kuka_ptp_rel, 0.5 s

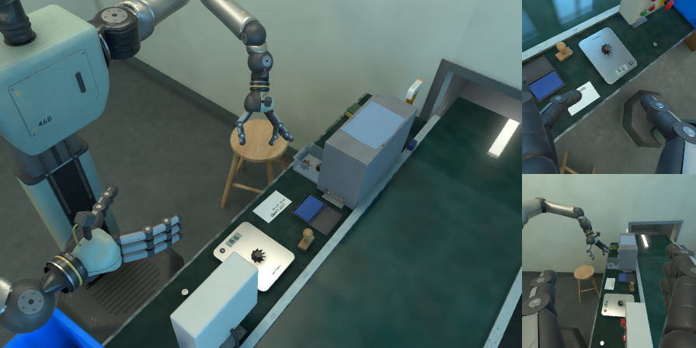R joints 77 48 -50 83 -65 55 143, 577 -116 612, -11 98 -16, 99 12 1, 126, tips 0 -75 145, 23 74 147, 0 74 147, -23 74 147. L joints 84 103 -95 119 -46 19 160, 430 404 304, 40 -51 -76, -66 -74 15, 72, tips 0 48 145, 23 -98 134, 0 -41 147, -23 -98 134. Torso joints 835. Camera 1021 -353 1253, -40 52 -76, 78 63 3

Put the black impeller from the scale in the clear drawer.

R: PTP_REL {A1 -0.21, A2 0.13, A3 0.34, A4 0.46, A5 0.10, A6 -0.17, A7 0.29}
L: PTP_REL {A1 -3.83, A2 -11.80, A3 -3.81, A4 -0.81, A5 6.85, A6 -13.44, A7 7.22}
L: GRIP(65.6)
L: SET_thumb({thumb_x 0.0, thumb_y -1.0, thumb_z 0.1})
L: SET_index({index_x 0.0, index_y -0.3, index_z 0.6})
L: SET_middle({middle_x 0.0, middle_y 0.1, middle_z 0.0})
L: SET_ring({ring_x 0.0, ring_y -0.3, ring_z 0.6})
